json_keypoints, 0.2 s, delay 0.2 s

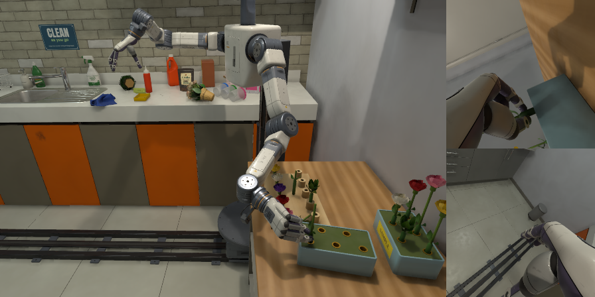R 617 -97 440, 0 0 -100, 100 0 0, 96, tips 15 -12 123, 21 106 124, 4 106 125, -13 107 122, -28 104 102. L 270 821 94, -81 52 -28, -53 -85 -4, 1, tips 16 -35 124, 17 -57 126, 6 -45 63, -10 -43 56, -22 -42 51. Camera 708 1282 670, -33 -83 -45, -92 38 -2
{"right": {"points": [616.8, -96.6, 560.2, 558.8, -96.6, 440.2, 674.8, -96.5, 440.2], "thumb": [14.9, -12.0, 123.1], "index": [21.1, 105.6, 124.2], "middle": [3.9, 106.3, 125.3], "ring": [-12.5, 106.7, 121.6], "little": [-28.1, 104.4, 102.2]}, "left": {"points": [366.7, 758.4, 128.0, 264.5, 811.9, 93.4, 275.5, 829.4, 94.2], "thumb": [15.9, -35.3, 124.0], "index": [17.0, -56.6, 125.5], "middle": [6.3, -45.3, 62.9], "ring": [-10.0, -42.9, 56.1], "little": [-21.7, -41.8, 50.7]}}

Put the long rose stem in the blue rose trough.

{"right": {"points": [617.0, -96.1, 560.2, 559.0, -96.1, 440.2, 675.0, -96.2, 440.2]}, "left": {"points": [367.9, 757.8, 128.1, 265.2, 810.4, 93.4, 277.1, 829.4, 94.2], "thumb": [15.9, -33.2, 124.1], "index": [16.8, -58.7, 125.5], "middle": [6.3, -45.3, 62.8], "ring": [-10.5, -42.4, 55.6], "little": [-21.3, -41.8, 50.6]}}
